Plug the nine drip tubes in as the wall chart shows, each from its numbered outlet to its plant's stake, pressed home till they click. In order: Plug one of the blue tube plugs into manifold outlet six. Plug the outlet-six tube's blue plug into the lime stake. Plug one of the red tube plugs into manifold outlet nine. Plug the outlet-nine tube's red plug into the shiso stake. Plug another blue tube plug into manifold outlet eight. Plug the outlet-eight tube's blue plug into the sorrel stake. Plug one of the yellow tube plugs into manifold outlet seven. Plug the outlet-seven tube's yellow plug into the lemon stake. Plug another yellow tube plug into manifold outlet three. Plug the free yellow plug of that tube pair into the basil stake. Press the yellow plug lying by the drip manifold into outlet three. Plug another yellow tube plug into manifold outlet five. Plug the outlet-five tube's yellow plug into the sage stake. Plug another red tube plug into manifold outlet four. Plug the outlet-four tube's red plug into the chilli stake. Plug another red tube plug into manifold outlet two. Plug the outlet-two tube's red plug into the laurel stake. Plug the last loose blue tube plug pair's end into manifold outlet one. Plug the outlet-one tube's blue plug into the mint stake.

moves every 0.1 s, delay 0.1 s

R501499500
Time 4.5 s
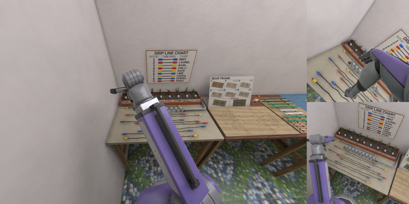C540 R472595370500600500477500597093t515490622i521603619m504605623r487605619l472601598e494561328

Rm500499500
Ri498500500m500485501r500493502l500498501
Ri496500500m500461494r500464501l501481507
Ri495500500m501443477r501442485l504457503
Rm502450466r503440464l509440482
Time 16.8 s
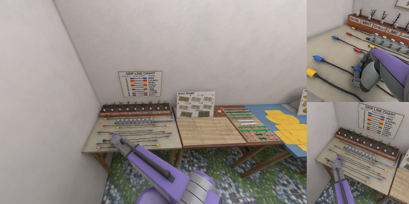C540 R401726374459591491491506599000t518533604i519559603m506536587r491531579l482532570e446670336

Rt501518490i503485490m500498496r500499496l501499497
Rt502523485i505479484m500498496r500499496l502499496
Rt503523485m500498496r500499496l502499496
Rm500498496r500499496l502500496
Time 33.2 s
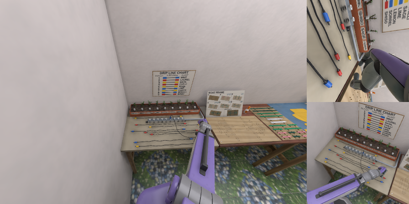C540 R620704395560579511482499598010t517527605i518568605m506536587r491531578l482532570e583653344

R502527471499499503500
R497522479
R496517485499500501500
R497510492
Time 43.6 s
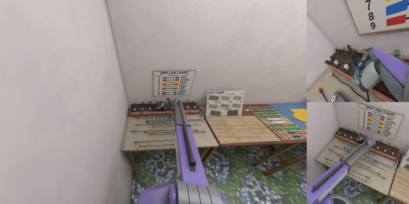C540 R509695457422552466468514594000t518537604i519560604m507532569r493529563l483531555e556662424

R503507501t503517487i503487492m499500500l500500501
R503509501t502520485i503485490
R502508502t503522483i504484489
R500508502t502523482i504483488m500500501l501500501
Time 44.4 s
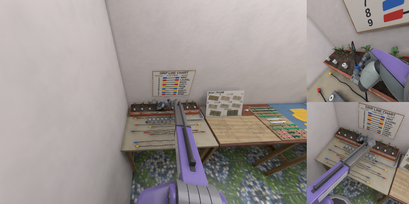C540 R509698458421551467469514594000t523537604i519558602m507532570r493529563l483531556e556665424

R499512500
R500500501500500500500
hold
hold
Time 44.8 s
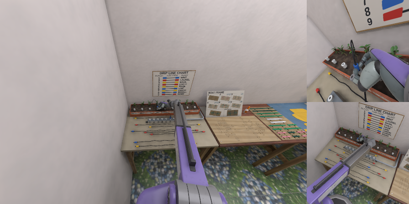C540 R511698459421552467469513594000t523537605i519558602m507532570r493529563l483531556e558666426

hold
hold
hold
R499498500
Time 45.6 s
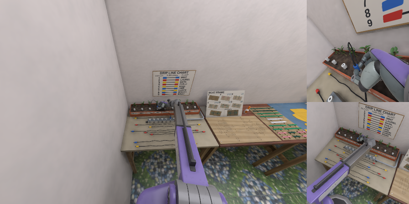C540 R510698457420552469470511595000t521537605i519558602m507532570r493529563l483531556e556665423

R500494501511499501500
R500494502509499500500
hold
hold
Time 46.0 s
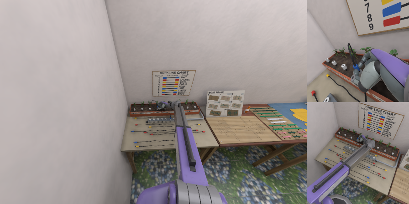C540 R510697457420554475470500595000t521536605i519557603m507532570r493529563l483531556e557667420

hold
hold
hold
R499499504
R499500505500499501500
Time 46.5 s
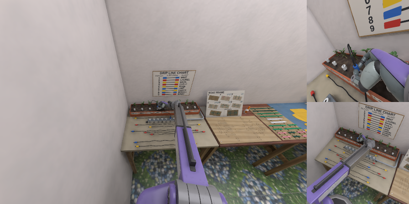C540 R510697458420555476470498595000t521536605i519557603m507532570r493529563l483531556e557666420

R500501505t501524481
R500504505
R500506505
R499509505t499523481i504485487
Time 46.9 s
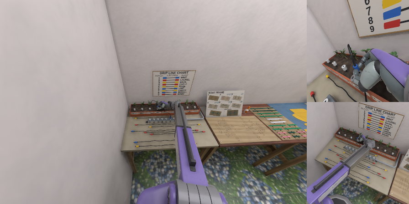C540 R510697459419554476470497595000t522536606i519557603m507532570r493529563l483531556e557667421

R498511505
R498512504
R498511505
R498513505
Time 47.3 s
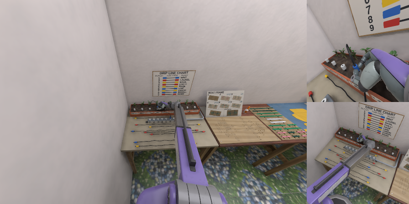C540 R511698460419554478470495595000t522536605i519557603m507532570r493529563l483531556e558670422

R497515504
R500501502499500500500
hold
hold
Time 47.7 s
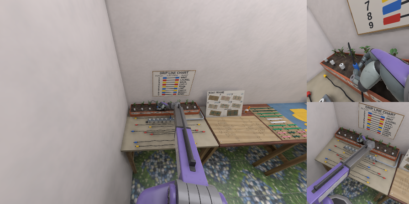C540 R510700459419555478471495595000t523536605i519557601m507532570r493529563l483531556e557670421

hold
hold
hold
R500497500502496497500
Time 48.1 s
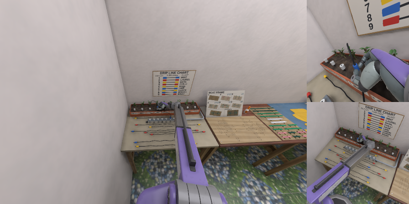C540 R510699458419554478471495596000t521536605i519557602m507532570r493529563l483531556e557669419

R500497500503493493500
R500497501504492491500
R499498501504492491500
R498499500503493494500
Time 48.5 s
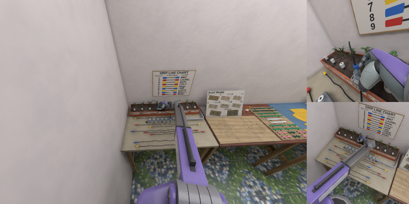C540 R511700458423559475466495594000t521536605i519557602m507532570r493529563l483531556e557667421

R497502500
R496504500
R496507500
hold
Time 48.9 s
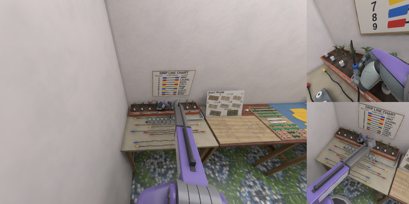C540 R511700459426562474463495593000t521537605i519557602m507532570r493529563l483531556e556667423

R496506500501497498500
hold
Rt501522483
hold
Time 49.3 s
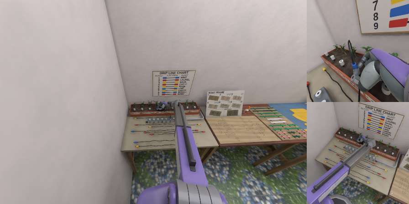C540 R511701459427563474462494592000t522537605i519557602m507532570r493529563l483531556e557667424

hold
hold
hold
R496500499
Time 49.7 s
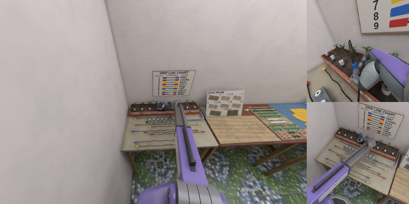C540 R511701459427564473461494592000t523537605i519557602m507532570r493529563l483531556e557667424

R496496499t499517488i503488492
Rt499506497i501496498r499500500
R496496499t500499500i500501500r500500501l500500501
Rr500500499l500500499
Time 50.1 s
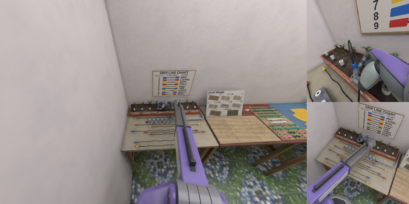C540 R511701458428564473461495592000t523537605i519557602m507532570r492529563l483531556e556666423

Rt501499500i500502500r500500499l500500499
Rt501499500l501500500
Rt500496500i499505501l500500501
Rt499492501i499510502m500500504r500500503l500499504
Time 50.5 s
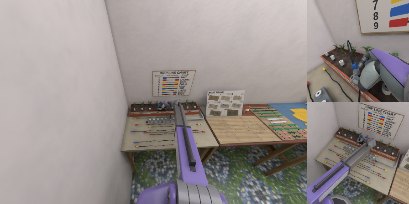C540 R511701458427563473462495592000t523535605i519557602m507532570r493529563l483531556e556666423

Rt497491500i498515503m500501507r499501507l500500505
Rt496494499i498517503m500500509r499500505l500501507
Rt496497499i497517503m499503510r499502509l500500508
Ri498516502m499502506l500501508
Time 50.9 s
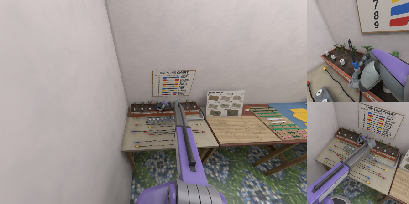C540 R511701458427563473462495592008t520526604i518565604m507533578r492529570l482531562e556667422

Ri498515502m500503506r500502506l500501506
Rt499500500i498514501m500501503r500501503l500502505
Rm500501503r500500502l500501502
Rm500501502l500501502
Ri499513500
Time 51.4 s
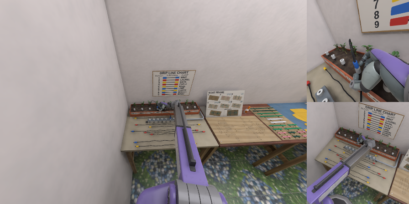C540 R511701457427563473462495592012t517526604i517569606m506536586r492531578l482532570e556667422

hold
Ri499513499
hold
R496491505501498496500
R494486507501497492500i499514500
R492482507501497490500
R490480508501496491500
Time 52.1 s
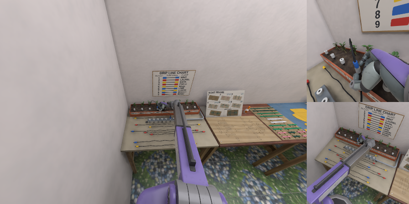C540 R511701457430566473462498593012t517526604i517569605m507536586r492531578l482533570e555666421

R489479508502496493500t500504500i500501501
Rt500505500i500496500
R499499498500500500500t500501500i499505501 B500500500
Ri499511501
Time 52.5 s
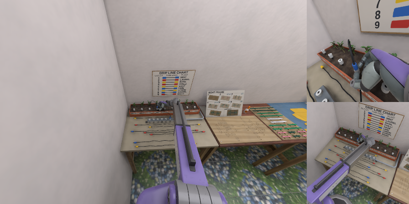C540 R510700457433568472464503593003t517529604i519558604m507536586r492531578l482533570e552661421

Ri498513501
Ri498510502
Ri499508502
hold
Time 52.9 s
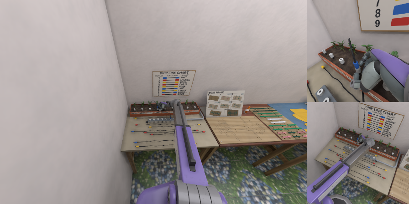C540 R511701457432568473465503594011t517527604i517570605m507536586r492531578l482533570e554663421

R498497500501500499500t500498500i499506501
R498497500501505499500
R498496500501511499500i500505500
R497494500502515497500
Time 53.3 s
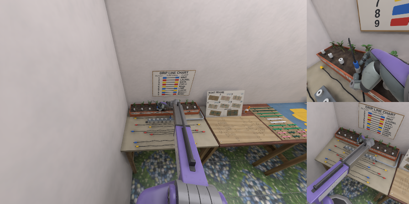C540 R511701457431568476469502595014t517526604i517574606m507536586r492531578l482533570e554663420

R497493499503516494500i500500499
R496492499504517493500i500498500
R496492500504517492500i500497500
R497493501503516493500i501496500
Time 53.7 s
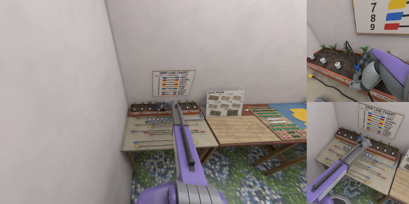C540 R510699458432573493491501600015t517525604i517574606m507536586r492531578l482533570e548659411

R498494501502515495500i501496499
R499496500501514497500
R499497498501512499500
R500498498501508500500i500499500
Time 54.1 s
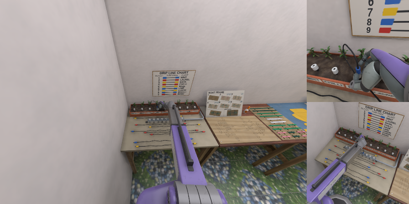C540 R509697459437577509512499599013t517525604i518570605m507536586r492531578l482533570e539656402

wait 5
R501499499
hold
hold
R501498499
hold
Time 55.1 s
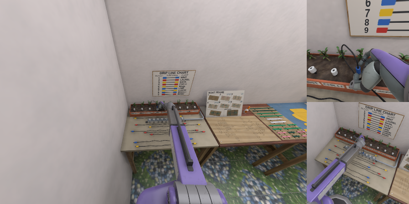C540 R509697459437577511515498599013t517525604i518570605m507536586r492531578l482533570e538656401

hold
R501500499499501500500
R501500499498502501500t500502500i500499500
Rt500505500i500495500
hold
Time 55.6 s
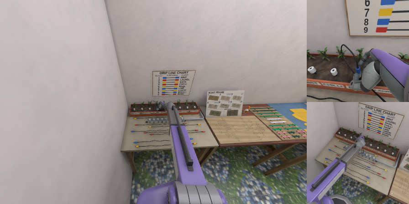C540 R509698459437577511516499599012t517526604i518569605m507536586r492531578l482533570e538656401

Ri500495500
Rt500502499i501495499
Rt500502500i501495499
Rt500502500i501495499
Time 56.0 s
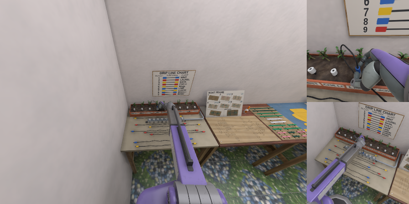C540 R509698459437577511517500599004t517531604i518563605m507536586r492531578l482533570e538656401

Rt500503500i500495499
Rt500503500i500495499
Rt500500499i500499499
Rt501508495i502492494m500499498r500500497l501499499
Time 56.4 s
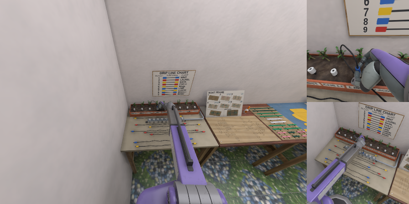C540 R509698459437577511517500599000t517533604i519559604m507536586r492531578l482533570e538656401

Rt502517490i503484488m500498496r500499496l501499496
Rt503522486i505480484m500498496r500499496l502499496
Rm500498496r500499496l502499496
Rt503523484i504480484m500498496r500499496l502500496
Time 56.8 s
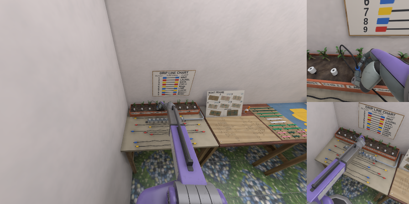C540 R509698458437577511517500599000t518534604i520557603m507535583r492530575l482532567e538656401

Rm500499496r500499496l501499496
Rt503523483m500499496r500499496l501499496
Rm500499496r500499496l500499496
R501500500497500503500m500499496r500499496
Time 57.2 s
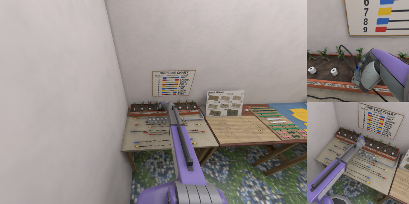C540 R509697459437577511517500599000t518535605i519557603m507533578r492529571l484530562e538656401

R502500502492500507500m500499496r500499496l500500498
R502502502491500508500m500499496r500500496l501501498
R500505502494500505500
R499507501t502523482m500500497r500500497l500501499
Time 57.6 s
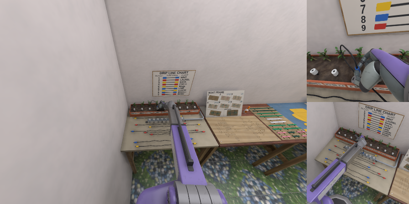C540 R510697459431572504516510598000t519535605i519557603m507531573r492528566l484530557e541656405

R499509500
R499510500500500500500t500523481i504480485m500501498r500500497
R499511500
R498511500t500523483i505480485
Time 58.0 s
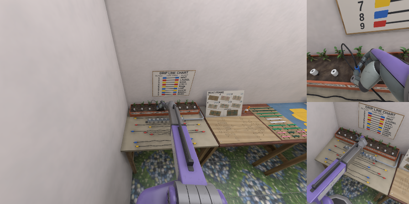C540 R510699459430572504516511598000t521535605i520557602m507532570r492528564l483531556e541657405

hold
hold
R498503500
R498499500t500518487i504484489
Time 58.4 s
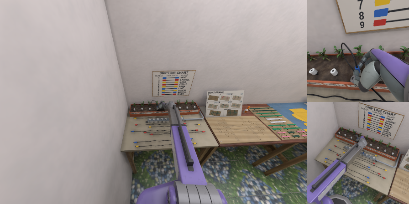C540 R510699460430572504516511598000t521535605i519557602m507532570r492528564l483531556e541658406

R498498500t500507496i501494497r500500499
Rt500499500i500501500r500500501
Rr499500500
Rt501499500r500500499
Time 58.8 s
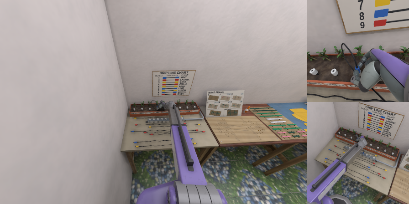C540 R509699459430572504516511598000t520534606i519558603m507532570r492528565l483531556e541657405

Rt501499499i500501500r500500499
Rt501497499i500502500
Rt499493500i499507501m500500504r500500503l500499504
Rt496490499i498511502m500501507r500499505l499500505
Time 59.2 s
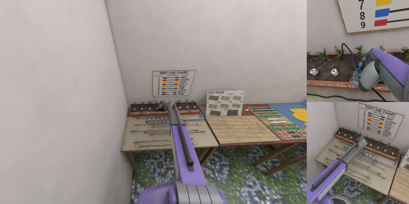C540 R509699459430572504516511598000t521531605i519560603m507532570r492528565l483531557e541657405

Rt497494500i498508502m500503512r499502508l500499508
Rt498499499i499504501r499501506l500501508
Rl500501504
Rm499501503r500501503l500501503
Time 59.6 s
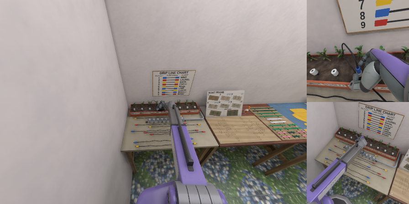C540 R509699459430572504516511598013t518525604i517570605m507535582r492529573l482531565e541657405

Rt500501500m499501503r500501503l500501502
Rl500501502
Rm500501503r500501502l500501502
Rl500501503
hold
R503493499
R507482499
R510467497501499498500
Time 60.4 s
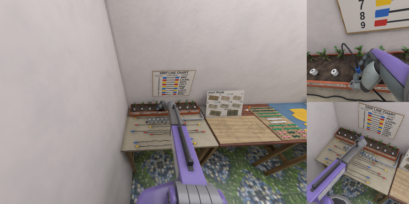C540 R509699459430572504516511598012t518526604i517570605m506536586r492531578l482532570e541656405

R510454495501498496500t500504499i501496499m500500499r500500499l501500500
R500447490501497495500t500501500i500499500m500500501r499500500l500500501
R485448483501496495500t500503499i500497499m500500501r500500499
R469458475502496495500t500499500i500500501r499500500l500500501
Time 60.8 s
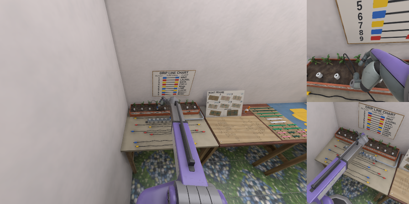C540 R512683457434575503515509598009t518528604i518568605m506536586r491531578l482532570e542642403

R459472469502496494500r500501500
R452487465502496494500r500501500
R450499464501496495500r500500499
R451509464501496495500r500499500
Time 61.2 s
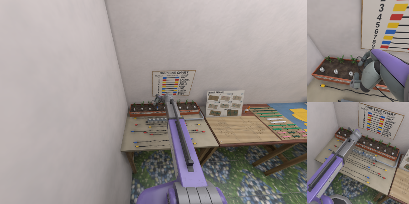C540 R498672447440580502511506599010t518527604i518568606m506536587r491532578l482532570e529631393

R452518465501496495500
R455526467502496494500
R458533469502496494500r500500499
R463539472501496495500
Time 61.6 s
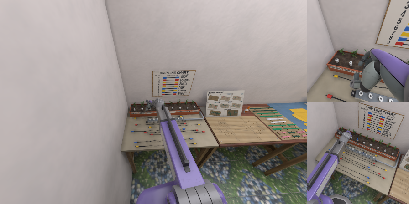C540 R479678433446584500506503600010t518527604i518568606m506536587r491531579l482532570e512635381

R466543475501496495500
R469547478501496495500
R472550480502496494500
R478547484501497495500
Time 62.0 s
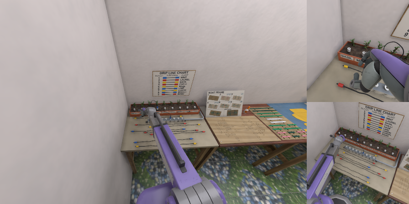C540 R465695424452588499501501600010t518527604i518568606m506536587r491531578l482532570e500647372

R483541487501497496500
R489532492501498497500
R493526495
R497517497
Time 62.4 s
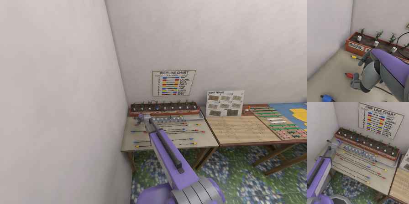C540 R458712419457590499497500600010t518527604i518568606m506536587r491531578l482532570e492660369

R499508498
hold
R501499500
hold
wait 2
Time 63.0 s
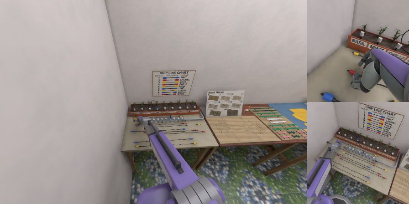C540 R457717418458591499497500600010t518527604i518568606m506536587r491531578l482532570e491664369

R498506499
R495514499
R494518499499500500500
R495517499
R497513499
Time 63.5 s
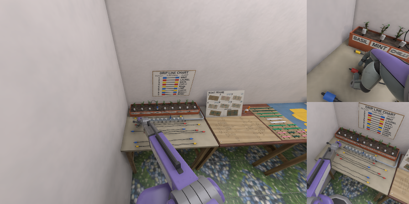C540 R455722418458591498497500600010t518527604i518568606m506536587r491531578l482532570e489669369

R499511499
R500506499
hold
Rt500502500i499499500
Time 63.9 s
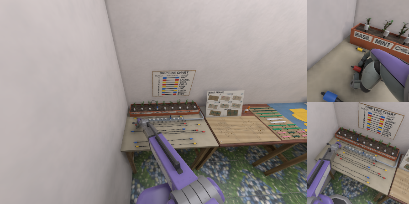C540 R454725418458591499497500600010t518527604i518567605m506536587r491531578l482532570e489671370

Rt500505500i500496500
hold
hold
Rt499502500i500496500
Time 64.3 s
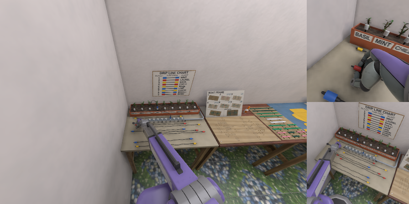C540 R454725418458591499497500600004t518531603i518564604m506536587r491531578l482532570e489672370

Rt499502500
Rt499502500i500496500
Rt499503501i500496500
Rt499504501
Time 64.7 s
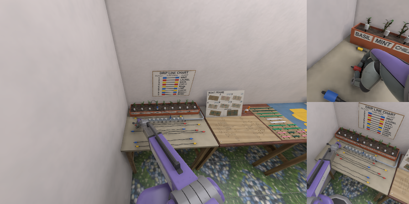C540 R454725418458591498497501600000t518533603i519560603m506536587r491531578l482532570e489672370

Rt500503499i501497499m500500499
Rt500512494i502489493m500499497r500499496l501500497
Rt502519488i504482486m500498496l502499496
Rt502521487i505481485m500498496r500499496
